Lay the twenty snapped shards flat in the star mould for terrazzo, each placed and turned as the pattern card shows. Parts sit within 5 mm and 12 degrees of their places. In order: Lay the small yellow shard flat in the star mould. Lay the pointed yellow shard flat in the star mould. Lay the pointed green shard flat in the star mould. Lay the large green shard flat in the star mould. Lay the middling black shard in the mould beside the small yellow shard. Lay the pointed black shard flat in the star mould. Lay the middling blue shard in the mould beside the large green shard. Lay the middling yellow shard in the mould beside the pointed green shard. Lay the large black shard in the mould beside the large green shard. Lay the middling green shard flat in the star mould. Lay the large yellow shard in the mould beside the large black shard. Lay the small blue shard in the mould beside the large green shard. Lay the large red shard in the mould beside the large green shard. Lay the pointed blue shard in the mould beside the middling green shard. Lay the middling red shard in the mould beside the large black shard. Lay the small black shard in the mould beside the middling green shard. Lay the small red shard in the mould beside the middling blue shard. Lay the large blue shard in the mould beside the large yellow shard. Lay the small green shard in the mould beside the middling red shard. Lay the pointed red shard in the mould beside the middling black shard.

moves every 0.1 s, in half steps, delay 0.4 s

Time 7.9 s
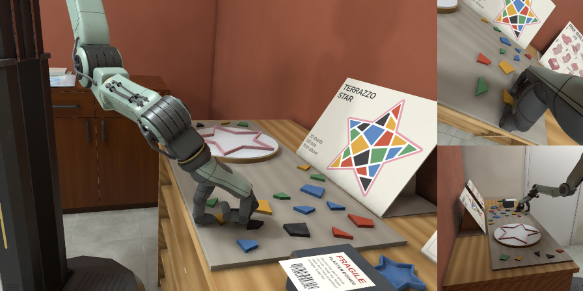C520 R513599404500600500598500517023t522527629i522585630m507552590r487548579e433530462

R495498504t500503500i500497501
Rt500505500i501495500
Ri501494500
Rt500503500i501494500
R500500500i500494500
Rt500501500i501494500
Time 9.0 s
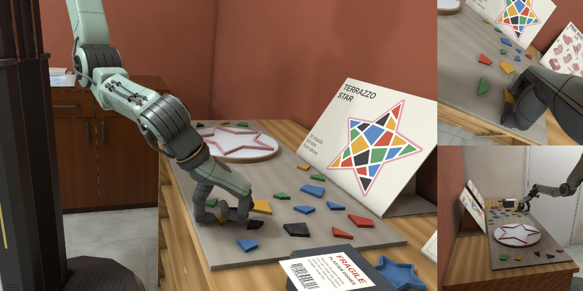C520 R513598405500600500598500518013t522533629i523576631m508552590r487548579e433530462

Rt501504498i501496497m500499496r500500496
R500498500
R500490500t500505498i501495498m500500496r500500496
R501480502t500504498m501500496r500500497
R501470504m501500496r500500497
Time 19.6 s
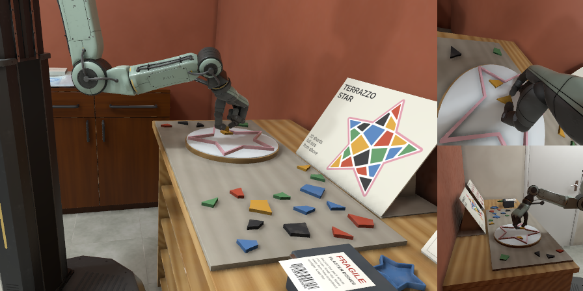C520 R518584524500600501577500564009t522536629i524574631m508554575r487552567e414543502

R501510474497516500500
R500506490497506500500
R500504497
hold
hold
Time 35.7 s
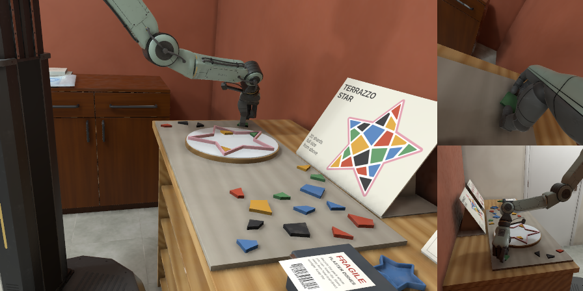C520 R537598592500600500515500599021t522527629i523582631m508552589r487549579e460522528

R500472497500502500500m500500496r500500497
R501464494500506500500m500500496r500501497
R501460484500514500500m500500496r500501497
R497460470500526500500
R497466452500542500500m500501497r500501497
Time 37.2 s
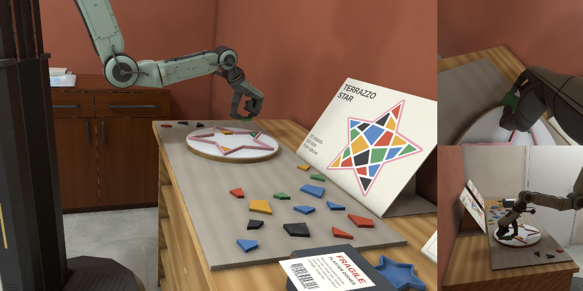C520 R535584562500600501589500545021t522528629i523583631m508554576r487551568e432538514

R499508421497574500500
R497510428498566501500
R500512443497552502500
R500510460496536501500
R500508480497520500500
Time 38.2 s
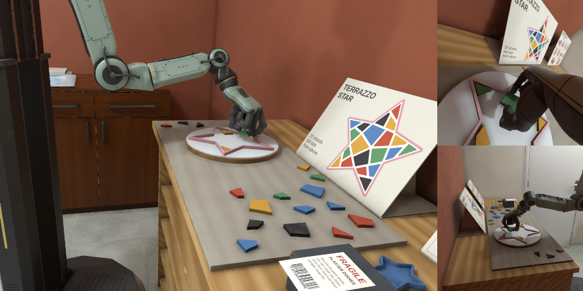C520 R533587528500600501582500443021t522528629i523583631m508554576r487551568e426540511

hold
R500508500500502500500
R499516498
R500518500500502500500
R500516500
R500512500499502498500
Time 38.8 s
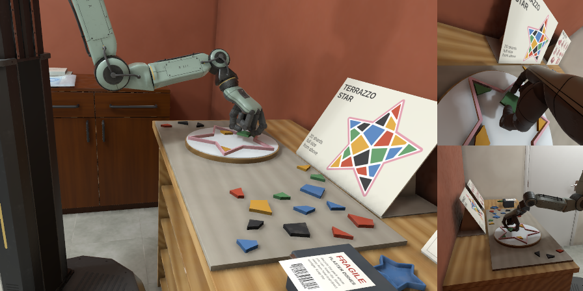C520 R533588528500600500582500443021t522528629i523583631m508554576r487551568e426540512

R499508498t500503499i500496498
Rt500501500i500499500
R500500500t500499500i500501500
hold
Rt500498500i500502500
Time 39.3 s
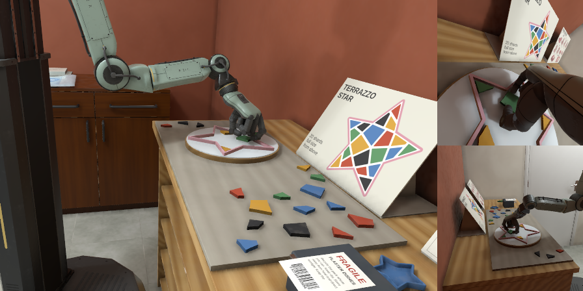C520 R533592528500600499581500441021t522528629i523583631m508554576r487551568e426540512

Rt500498500i500503500m500499506r500498505
Rm500498509r500497508
Rm500498509r500498509
Rm500500507r500499506
R500496500i499500499m500501505r500500504
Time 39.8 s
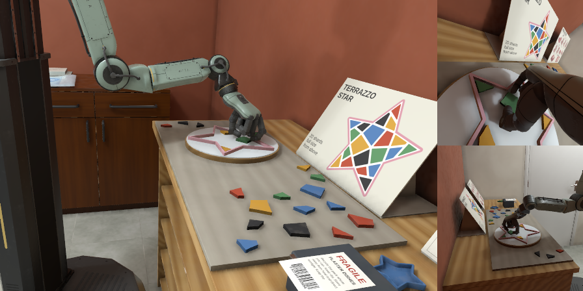C520 R533592528500600499581499441023t522527629i523584631m508554576r487551568e426540512

R500490500
R498484501
R494478505501498502500t500499499i500502500m500500501r500500501
R479476515501492502500
R466476528500486500500t500499500
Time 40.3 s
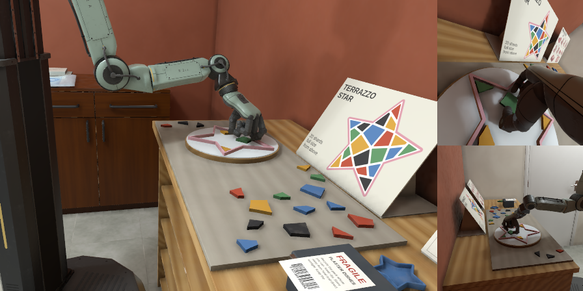C520 R533592528500600499581499441025t522526629i522586630m508553588r487548579e426540512

R444480546500480500500
R425484560500472500500
R413492571500466500500
R407498576501464502500
R404502579501464502500
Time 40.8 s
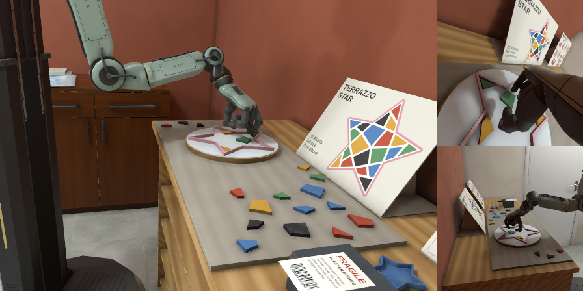C520 R528586533500600500585500447027t522525629i522588630m508553590r487548580e423541511

R404504579501464502500
R404508579501462502500
R404512579502462503500
R407516576502464503500
R415518570501466502500
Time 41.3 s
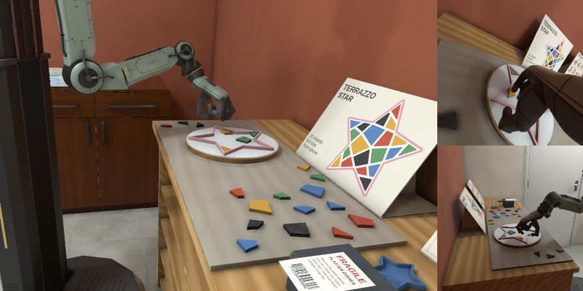C520 R504584554501600499597499477027t522525629i522588630m508553590r487548580e407543506

R431522558501472502500
R448522544502480503500
R467520527502488503500
R484516512
R495510504501498502500
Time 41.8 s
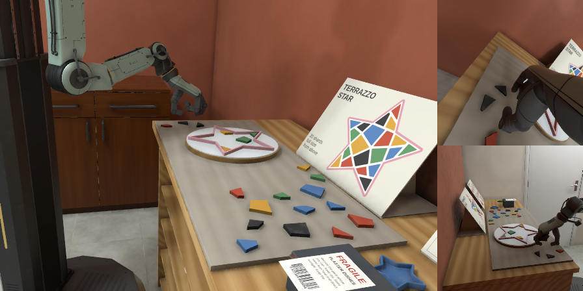C520 R479588574501600499599499510027t522525629i522588630m508553590r487548580e400543498

hold
hold
hold
hold
R506510508
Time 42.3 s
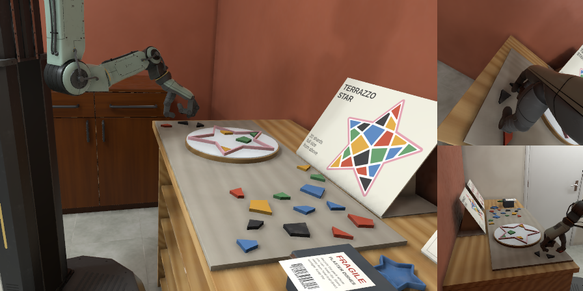C520 R473592579500600499598500518027t522525629i522588630m508553590r487548580e399543497

R512520516
R512524516
R508522511
R504516505
R500510500t500502500i500498500
Rt500505500i500495500
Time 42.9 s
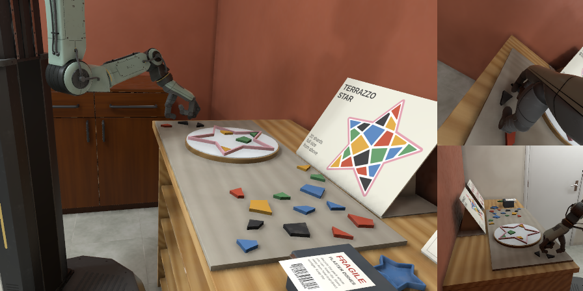C520 R475594581500600500598500518027t522525629i522588630m508553590r487548580e400543498

Rt500505500
Rt500504500i501495500
Rt500499500i501495500
Rt500499499i500499499m500500499r500500499
Rt500502499i500498499m500500496r500500497
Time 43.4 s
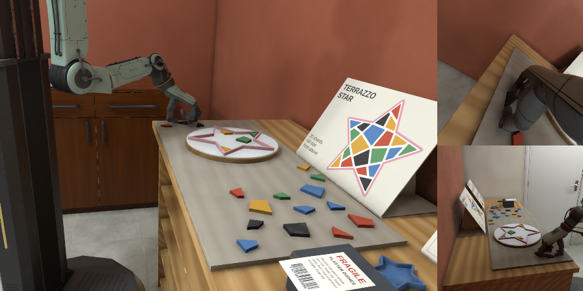C520 R476598582500600500598500518025t522526629i522587630m508553590r487548580e401543500

Rr500500496
Rt500504499i500497499m500500496r500500496
R500494500m500500496r500500497
R502486499i500496499m500500496r500500497
R502474499t501504499m500500496r500501497
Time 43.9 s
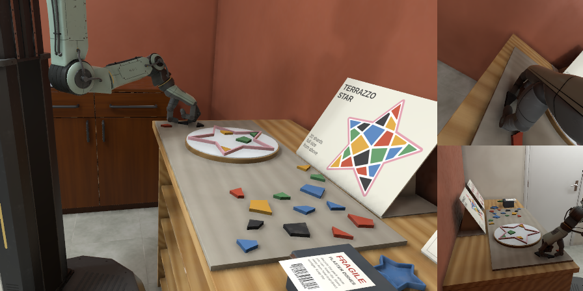C520 R476598582500600500598500518021t522528628i523582630m508553588r487548579e401543500

R504464495500504500500i501495499m500500496r500501497
R512458486500514500500t500504499m500500496r500501497
R524460475500526500500
R539466459500542500500m500501498r500501497
R551474445500554500500
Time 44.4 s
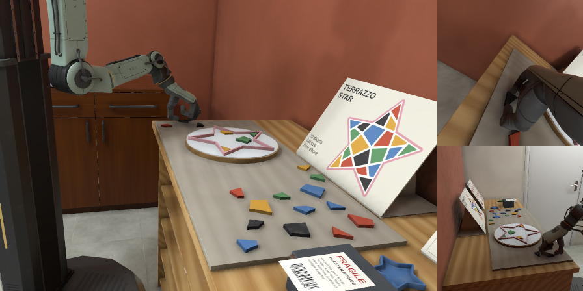C520 R476595582500600500598500518019t523529629i523582630m508553581r487549573e401543500

R561484435500564500500
R567496428498570501500m500500499r500501499
R568502427497572500500
R567504428497572500500
R565506430497570500500
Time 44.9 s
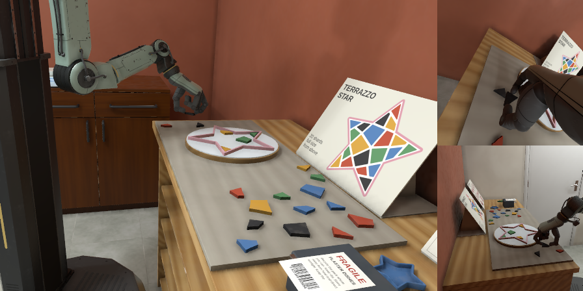C520 R484585573500600501599500487019t523530629i523582631m508554577r487550568e403543503

R561508435497566500500
R550508446497554500500
R536508461497540500500
R522508476497524500500
R510506487497510500500
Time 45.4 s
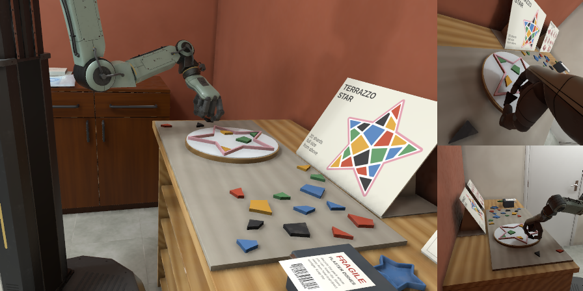C520 R499585555500600501574501433019t523530629i523582631m508554576r487551567e414542513

R502504496499504498500
R500502500
hold
hold
hold
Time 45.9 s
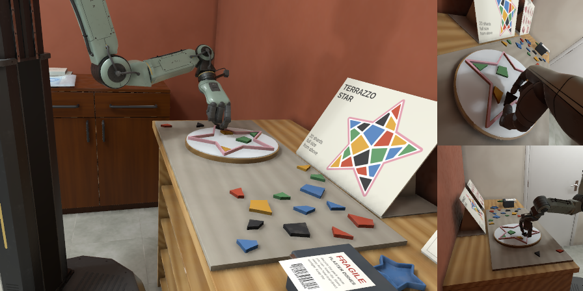C520 R510587543500600500543500410019t523530629i523582631m508554576r487551567e424540518

R500506500500498500500
R500512497500496500500
R500516497500496500500
R500514500
R500510500
R500506500t499503499
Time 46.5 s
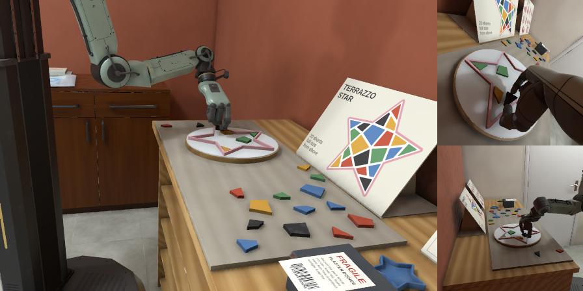C520 R510589543500600500544500410019t523530629i523582631m508554576r487551567e424540518

Rt500501500i500499500
R500500500t500499500i500501500
hold
Rt500498500i500502500
Rt500498500i500503500m500499506r500498505
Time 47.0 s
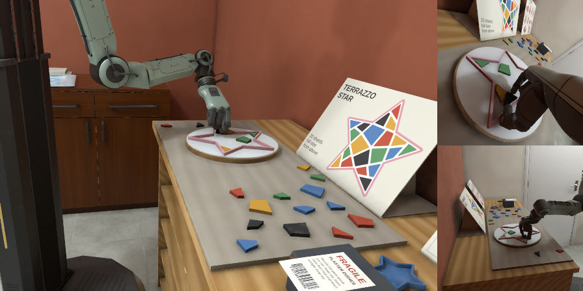C520 R510592543500600500545500411019t523530629i523582631m508554576r487551567e423540518

Ri499503500m500498509r500497508
Rm500498509r500498509
Rm500500507r500499506
R500496500t499500500r500500504
R500492500m500501503
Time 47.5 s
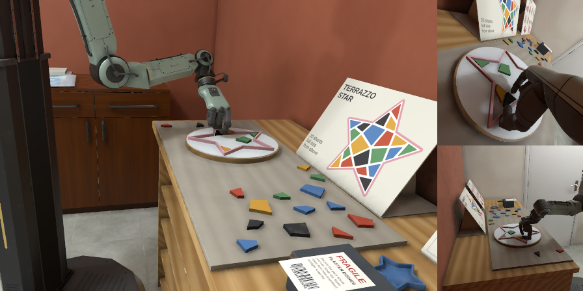C520 R510592543500600500545500411022t523527629i523584631m508553579r487550570e423540518

R498486501500498500500
R496480505500494500500t500502500i500498500r500500501
R491478514500486500500
R483478527500476500500t500504499i500496499m500500498r500500498
R472482543498462501500t500502500i500498500m500500501r500500501
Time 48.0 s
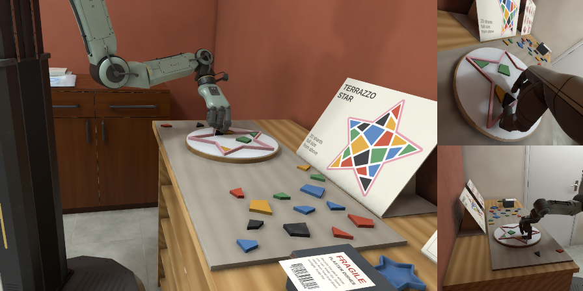C520 R510590543501600500545500411023t522527629i522586631m508552589r487548579e423540518

R463488557498450501500t500501499i500498499m499500500r500500499
R456500568501440502500t500499500i500500501m500500501r500500501
R453510574503436500500t500499500i500500501
R453516574503436500500i500501500
R457518569503440500500i500500499
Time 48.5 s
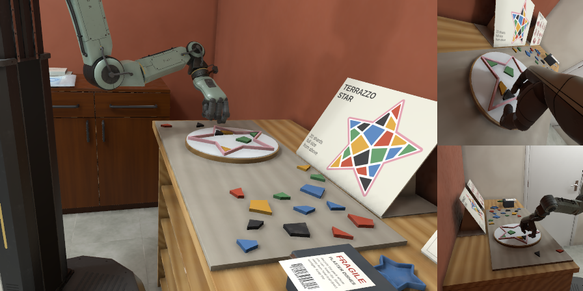C520 R505585551500600499565499424018t522531629i523582630m508552589r487548579e419541516

R464520556503450500500t500501500
R474520542503462500500
R483518525503478500500
R493516510501490502500
R497512502
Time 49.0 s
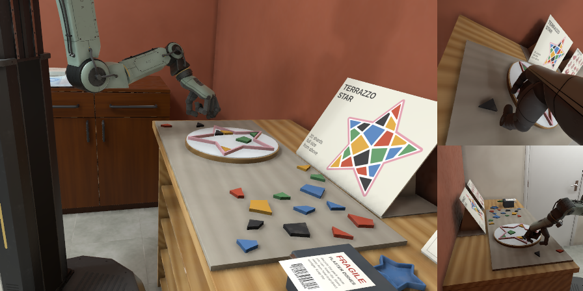C520 R493588571500600499596500472019t522530629i523582630m508552589r487548579e409543510

hold
R500502500502500499500
hold
hold
hold
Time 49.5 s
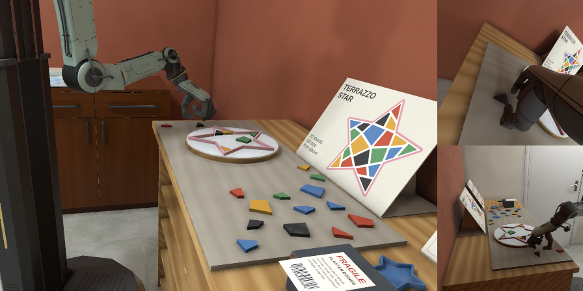C520 R490592576500600500599500487018t522530629i523582630m508552589r487548579e407543508

R509510506
R517520510500502500500
R516522508
R510520507500502500500
R504516502
R500510500t500501500i500499500
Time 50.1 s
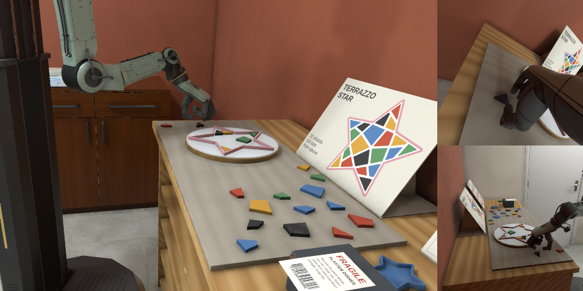C520 R491593576500600500599500487018t522530629i523582630m508552589r487548579e407543508

Rt500505500i500496500
hold
Ri500496500
Ri500496500
Rt500497500i500499500
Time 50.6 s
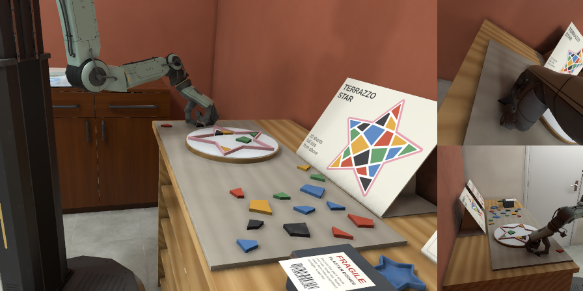C520 R493598577500600500599500486018t522531629i523582630m508552589r487548579e409543510

Rt500500499i500498499m500500498r500500499
Rm500500496r500500496
R500500500t501503499i501496499
R500492500m500500496r500500496
R500484500t500503499m500500496r500500497
R502474499500498500500t500504499i500496499m500500496r500500497
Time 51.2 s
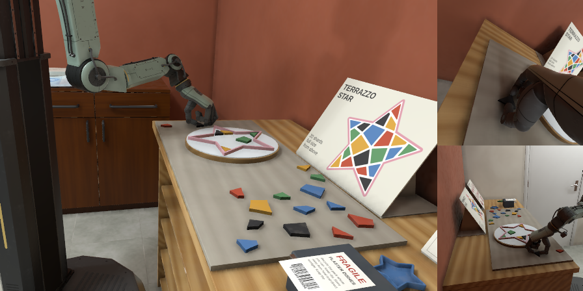C520 R493598577500600500599500486013t522533628i523577630m508553588r487548579e409543510

R505464494500496500500m500500496r500501497
R517460480500488500500m500500496r500501497
R531460467500476500500t500505498i501495498m500500496r500501497
R541470455500466500500
R548480447500462500500m500501498r500501498
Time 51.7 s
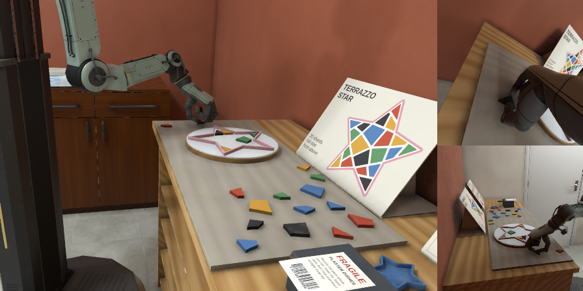C520 R494593577500600500599500487011t522535629i523576630m508553581r487548573e409543510

R550484443500460500500
R550490443500460500500
R550496443499460498500r500501499
R550498446499460498500
R548500444500460500500
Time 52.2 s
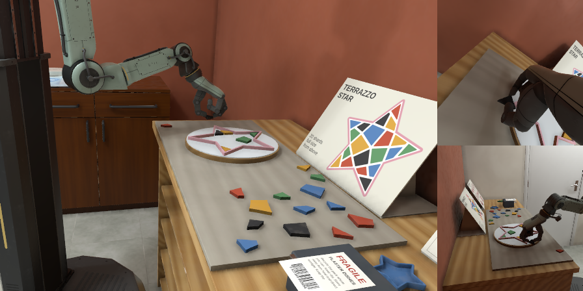C520 R503585566499600500599501515011t522535629i524576631m508553577r487550569e407543506

R550502443500460500500
R552500442500460497500
R553500441499458498500
R555502437498454501500
R560502433500452500500
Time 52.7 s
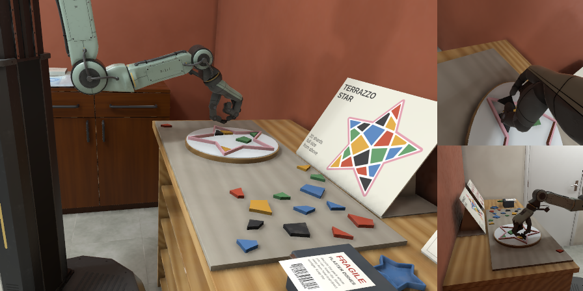C520 R517584550499600500586501551011t522535629i524576631m508554576r487551568e412543506

R562504432500452500500
R557504436500456500500
R553504441500458500500
R550506443499460498500
R546506448497462500500
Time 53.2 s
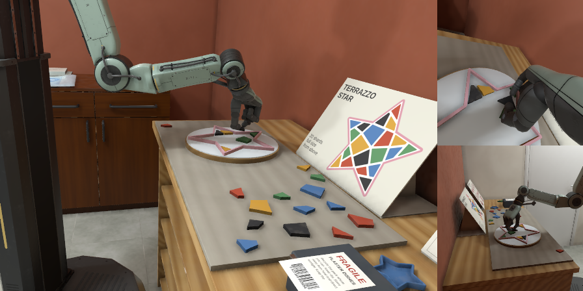C520 R532585532500600500556500583011t522535629i524576631m508554576r487551568e431539504

R537506460498470501500
R522506476500484500500
R507506490499494498500
R500502497
hold
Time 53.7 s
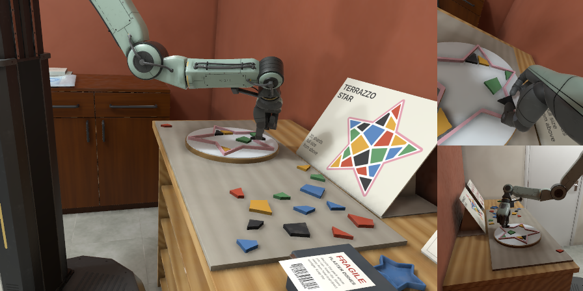C520 R545587516500600500521500598011t522535629i524576631m508554576r487551568e457528496

hold
hold
R500502500500498500500
R500500500
hold
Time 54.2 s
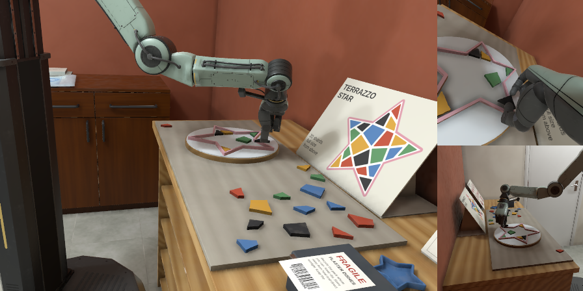C520 R547588514500600500516500599011t522535629i524576631m508554576r487551568e463524495

hold
R500506500500502500500
R497512500
R497514500500502500500
R500514500
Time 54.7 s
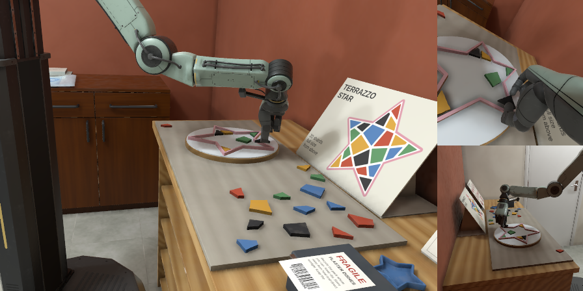C520 R547588514500600500515500599011t522535629i524576631m508554576r487551568e463523495

R500510500
R500504500t500503499i500496499
R500502500t500501500i500499500
Rt500499500i500501500
hold
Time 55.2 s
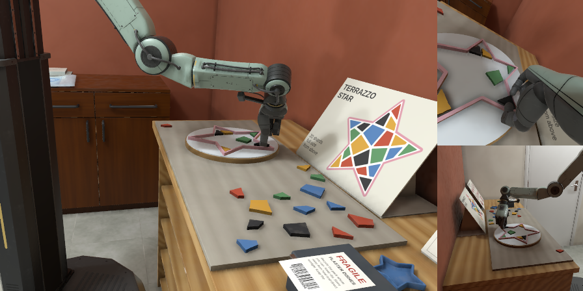C520 R547591514500600500516500599011t522535629i524576631m508554576r487551568e463524495

Rt500498500i500502500
Rt500498500i500504500m500499506r500498505
Rm500498509r500497508
Rm500498509r500497508
R500498500m500500507r500499506
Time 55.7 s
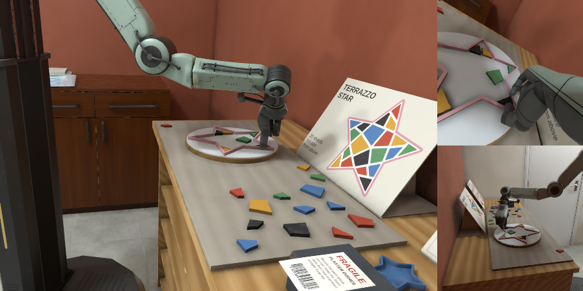C520 R547591514500600500516500599013t522534629i523577631m508554576r487551568e463524495

R500492500r500500504
R500484500
R497472500m500501501
R490464500501502502500t500498500i499501500r500500501
R473458497501508502500t500496500i499503500
